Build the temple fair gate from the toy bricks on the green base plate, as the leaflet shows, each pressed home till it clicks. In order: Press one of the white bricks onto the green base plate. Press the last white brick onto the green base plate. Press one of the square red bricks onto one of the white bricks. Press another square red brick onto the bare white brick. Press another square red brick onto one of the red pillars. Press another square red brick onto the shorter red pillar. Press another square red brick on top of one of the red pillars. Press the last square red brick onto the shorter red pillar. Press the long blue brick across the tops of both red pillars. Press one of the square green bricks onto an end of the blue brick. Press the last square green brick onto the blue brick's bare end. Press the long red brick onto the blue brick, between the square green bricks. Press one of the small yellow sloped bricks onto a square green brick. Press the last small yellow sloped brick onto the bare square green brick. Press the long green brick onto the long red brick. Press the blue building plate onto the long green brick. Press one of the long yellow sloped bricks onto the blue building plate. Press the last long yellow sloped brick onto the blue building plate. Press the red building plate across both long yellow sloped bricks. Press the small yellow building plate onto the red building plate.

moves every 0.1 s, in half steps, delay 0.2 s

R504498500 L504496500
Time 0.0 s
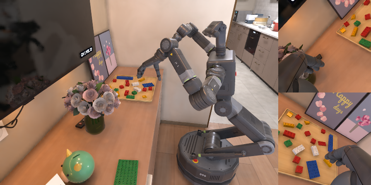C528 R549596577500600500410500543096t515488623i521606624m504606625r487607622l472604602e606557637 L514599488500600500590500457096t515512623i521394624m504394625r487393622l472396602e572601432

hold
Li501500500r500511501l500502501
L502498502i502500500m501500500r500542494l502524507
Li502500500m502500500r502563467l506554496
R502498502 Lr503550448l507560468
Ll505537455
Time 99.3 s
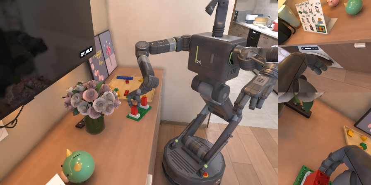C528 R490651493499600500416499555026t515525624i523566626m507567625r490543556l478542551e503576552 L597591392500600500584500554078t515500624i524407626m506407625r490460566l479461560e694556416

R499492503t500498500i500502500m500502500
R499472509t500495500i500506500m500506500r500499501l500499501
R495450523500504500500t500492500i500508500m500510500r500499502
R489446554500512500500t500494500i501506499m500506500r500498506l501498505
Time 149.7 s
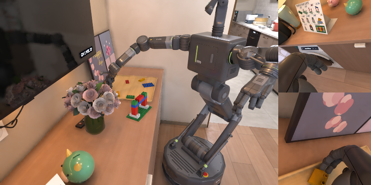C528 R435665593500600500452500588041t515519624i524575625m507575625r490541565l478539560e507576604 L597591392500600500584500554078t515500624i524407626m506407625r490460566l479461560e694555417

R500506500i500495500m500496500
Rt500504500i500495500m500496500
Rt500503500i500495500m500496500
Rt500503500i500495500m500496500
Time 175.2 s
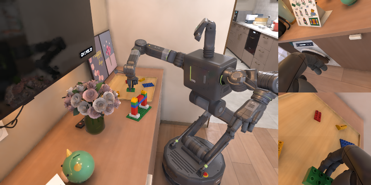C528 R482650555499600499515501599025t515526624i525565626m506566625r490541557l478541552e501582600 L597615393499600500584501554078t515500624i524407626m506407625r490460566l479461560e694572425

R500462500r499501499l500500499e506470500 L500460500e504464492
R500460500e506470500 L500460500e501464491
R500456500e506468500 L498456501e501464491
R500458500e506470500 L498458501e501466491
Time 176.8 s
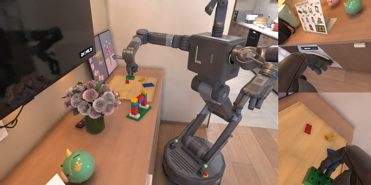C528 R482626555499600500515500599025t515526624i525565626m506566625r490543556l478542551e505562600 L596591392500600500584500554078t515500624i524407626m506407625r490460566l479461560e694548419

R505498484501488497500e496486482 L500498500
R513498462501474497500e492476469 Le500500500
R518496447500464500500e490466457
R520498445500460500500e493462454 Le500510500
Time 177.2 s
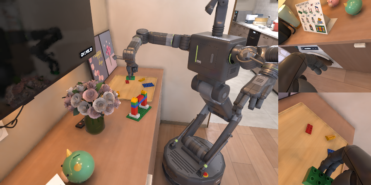C528 R483626553500600500510500599025t515526624i525565626m506566625r490543556l478542551e505562599 L597591392500600500584500554078t515500624i524407626m506407625r490460566l479461560e694547419

R518490441498458501500e496454451
R520498445500460500500e496468451
R519496443500460500500
R517496444500460500500
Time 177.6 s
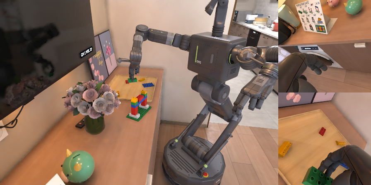C528 R487626542500600500482500598025t515526624i525565626m506566625r490543556l478542551e503554590 L597591392500600500584500554078t515500624i524407626m506407625r490460566l479461560e694548419

R517496444497460499500
R520498445499460498500
R520496445500460500500
R520496445500460500500
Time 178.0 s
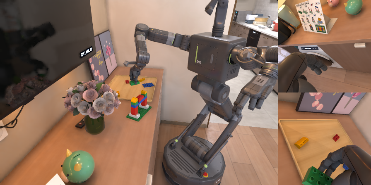C528 R490625530501600500456500590025t515526624i525565626m506566625r490543556l478542551e502551581 L597591392500600500584500554078t515500624i524407626m506407625r490460566l479461560e694548419

R520496445498460501500
R518498446498460501500
R518500446498460501500
R518504447500460500500
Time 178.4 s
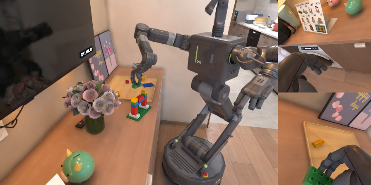C528 R494625518500600500432500573025t515526624i525565626m506566625r490543556l478542551e502550573 L597591392500600500584500554078t515500624i524407626m506407625r490460566l479461560e694548419

R514516455499466498500
R510530467499474498500e501506472
R505528484498486501500e501504483
Re500502494
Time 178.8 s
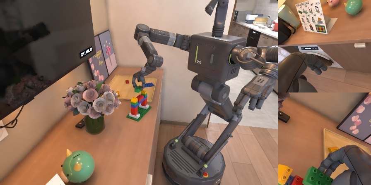C528 R498627508501600500416500554025t515526624i525565626m506566625r490543556l478542551e503550566 L597591392500600500584500554078t515500624i524407626m506407625r490460566l479461560e694548419

hold
hold
hold
R499512503500502500500
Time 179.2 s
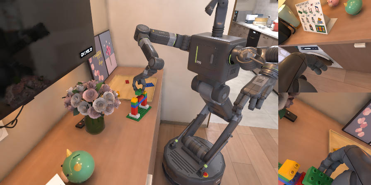C528 R498630506500600500413500550025t515526624i525565626m506566625r490543556l478542551e503551563 L597591392500600500584500554078t515500624i524407626m506407625r490460566l479461560e694548419

R499524503500506500500t506536486i496479493m499484493r500501500
R499528503
R498522501501504502500
R498516501
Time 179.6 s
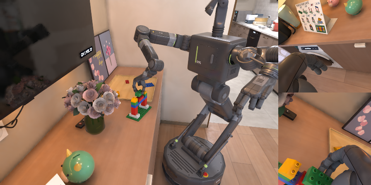C528 R498633507500600500415500552025t515526624i524566626m506566625r490543556l478542551e503552563 L597591392500600500584500554078t515500624i524407626m506407625r490460566l479461560e694548419

R499508503
R501502502
R503500501
R499500498
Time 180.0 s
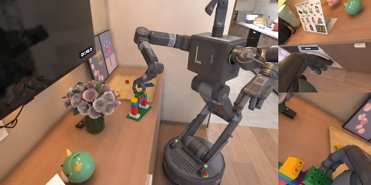C528 R498636506499600500415499553025t516525624i523566626m506566625r490543556l478542551e502555561 L597591392500600500584500554078t515500624i524407626m506407625r490460566l479461560e694548419

R496500499
R495500504
R496500508
R500500506
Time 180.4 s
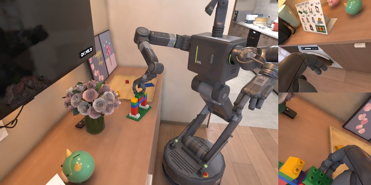C528 R498636506499600500415499553025t516525624i523566626m506566625r490543556l478542551e502555561 L597591392500600500584500554078t515500624i524407626m506407625r490460566l479461560e694548419

R503500503
R503502501
R500504500t503536485
R500512500
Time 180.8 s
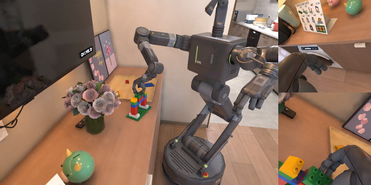C528 R498636507499600500415499553025t516525624i523566626m506566625r490543556l478542551e502555561 L597591392500600500584500554078t515500624i524407626m506407625r490460566l479461560e694548419

R501520502
R499526503
R499532503
R499534503
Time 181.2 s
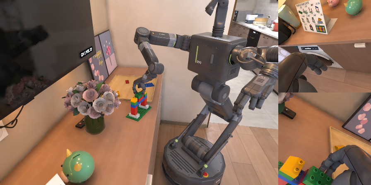C528 R498636507498600500415499553025t515526624i523566626m506566625r490543556l478542551e502555561 L597591392499600500584500554078t515500624i524407626m506407625r490460566l479461560e694548419

hold
hold
hold
hold
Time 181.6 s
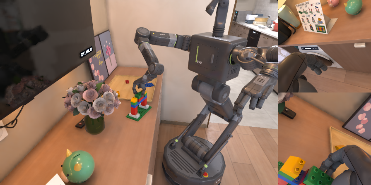C528 R498637507498600500415498553025t515525624i523565626m506565623r490543556l478542551e502556561 L597591392499600500584500554078t515500624i524407626m506407625r490460566l479461560e694548419

R501514502t502519495i499490497m500493498
R501502502t501500500i500499500m500499500
R498500501t500499500i500501500m500501500
Rt500499500i500501500m500501500
R501498502t500499500i500502500m500502500
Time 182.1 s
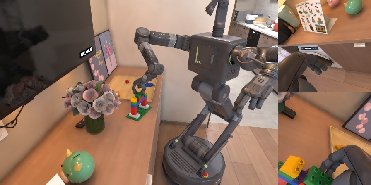C528 R498637507499600500415499553027t515524624i523566626m506566624r490543556l478542551e502556561 L597591392500600500584500554078t515500624i524407626m506407625r490460566l479461560e694549419

R501496502t500498500i500503500m500502500
R501494502t500494499i500509499m500508500r500498503l501499503
Rt500496500i500507499m500508501r500499503l500499503
Rt500498500i500504499m500505501r500498506l501498506
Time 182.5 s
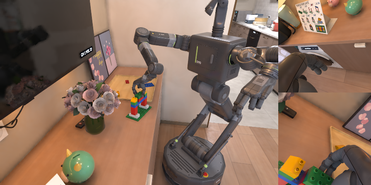C528 R498637507499600500415499553032t515522624i523569626m506568624r490543556l478542551e502555561 L597591392500600500584500554078t515500624i524407626m506407625r490460566l479461560e694548419

Rt500501500m500500501r500499504l500499504
Rt500501500l500500503
Rt500506500i500496500m501496500r500499504l501499503
R501498504499496498500t500505500m501495500l501499503
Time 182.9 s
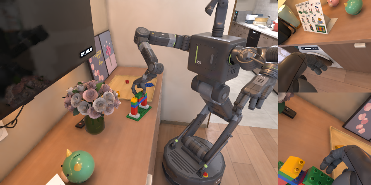C528 R498636507499600500415499553042t515518624i523575625m506575625r490541562l478540556e502555561 L597591392500600500584500554078t515500624i524407626m506407625r490460566l479461560e694548419

Rt500504500
Rt500503500i500496500m500495500
R499498503t500503500m500495500
Rt500501500i500497500m500495500
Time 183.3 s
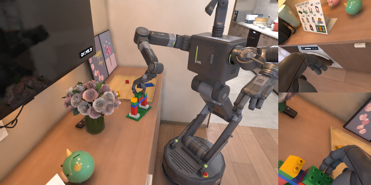C528 R498636507500600500414500552033t515523624i523571625m507570625r490540565l479539560e502555562 L597591392500600500584500554078t515500624i524407626m506407625r490460566l479461560e694548419

Rt500499500i500496500m500501500
hold
Rt500501500i500501501m499498500
Rt501515497i500496499m499492498r500500499l500500499
Rt502528492i499489497m499486495r500500497l501500497
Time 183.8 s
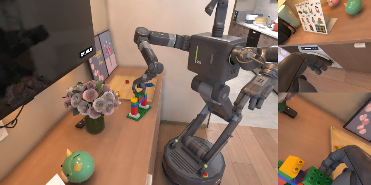C528 R498636507500600500414500551031t515522624i523567625m507569625r490540566l479539560e502555562 L597591392500600500584500554078t515500624i524407626m506407625r490460566l479461560e694548419

R501502502t504535486i498484494m499483492
R501510502t503533487m499482492r500500497l501501497
R499520503t503534487i498483494m500481492r500500497l501500497
R499520503l500500498
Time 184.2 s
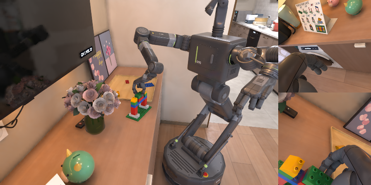C528 R498636507500600500414500551025t515526624i523567625m506567625r490540563l479539557e502555562 L597591392500600500584500554078t515500624i524407626m506407625r490460566l479461560e694548419

Rt504534487r500500497l500500498
hold
Ri498484495m498482493r500501497l500501498
hold
R499520503
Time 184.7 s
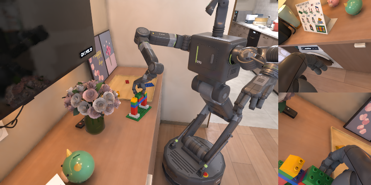C528 R498637507499600500414500552025t515526624i524566625m507566625r490540559l479539554e502556562 L597591392499600500584500554078t515500624i524407626m506407625r490460566l479461560e694548419

R499524504r500501499l500501499
R499526504
R499526504
R499528504r500501499l500501499
hold
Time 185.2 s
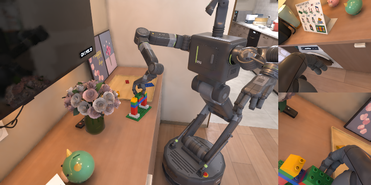C528 R498638507499600500414500551025t515526624i524566625m506566625r490541557l478541552e502556562 L597591392499600500584500554078t515500624i524407626m506407625r490460566l479461560e694548419

hold
R499514503t503527491i498488496m500487495r500501500
R499502503t501509498i499496499m500495499r499500500
R500502500t500499500i500501500m499500500r500499500
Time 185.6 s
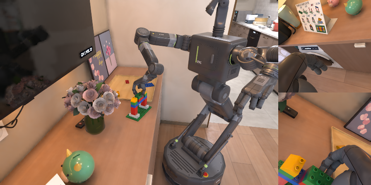C528 R498638507499600500414499551025t515526624i524566625m506566624r490542556l478542551e502556562 L597591392499600500584500554078t515500624i524407626m506407625r490460566l479461560e694548419

R500502500t500499500m500501500r500499500
R501500502t500499500i500502500m500502500
R501494502t500499500i500502500m500502500
R501480502t500495500i500506500m500506500r500500502l500499501
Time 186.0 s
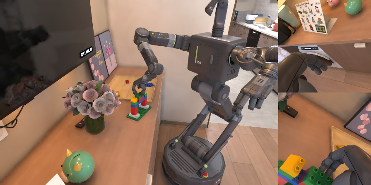C528 R498638507500600500414500551029t515523624i524567625m506567625r490541556l478542551e502556562 L596591392500600500584500554078t515500624i524407626m506407625r490460566l479461560e694548419

R498466501t500493500i500508500m500508500r500499504l501498503
R499458503t500495500r500501505l501498506
R499458503r500499506l500500504
R501472502l500500502
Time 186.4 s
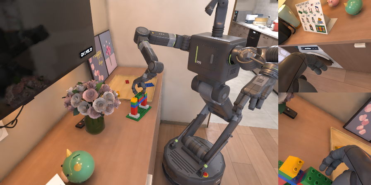C528 R498634507500600500414500551039t515519624i524573625m506573625r490541558l478541552e502554563 L597591392500600500584500554078t515500624i524407626m506407625r490460566l479461560e694548419

Rr500499503l500500502
R498498501r500500502
Rr500500502
Rl500500501
